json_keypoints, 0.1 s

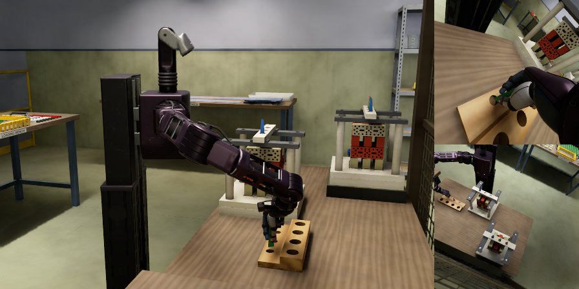R 376 -331 60, 1 0 -100, -26 97 0, 3, tips 13 31 104, 20 48 105, 5 46 105, -8 34 52, -18 33 47. Base. Camera 241 -1512 586, -1 98 -21, 100 2 0
{"arm": {"points": [375.6, -330.5, 180.5, 379.2, -341.7, 60.5, 373.3, -319.5, 60.5], "thumb": [12.9, 31.4, 103.8], "index": [20.2, 47.7, 105.0], "middle": [5.4, 46.2, 104.7], "ring": [-8.3, 33.9, 51.8], "little": [-18.0, 33.5, 47.0]}, "base": [0.0, 0.0, 0.000]}

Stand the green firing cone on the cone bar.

{"arm": {"points": [379.4, -310.1, 220.3, 382.4, -319.8, 100.4, 377.2, -300.5, 100.3], "thumb": [12.9, 33.6, 103.2], "index": [19.8, 46.6, 104.3], "middle": [5.4, 45.7, 104.1], "ring": [-8.4, 34.0, 51.6], "little": [-17.9, 33.9, 46.9]}, "base": [-0.1, 0.1, 0.000]}
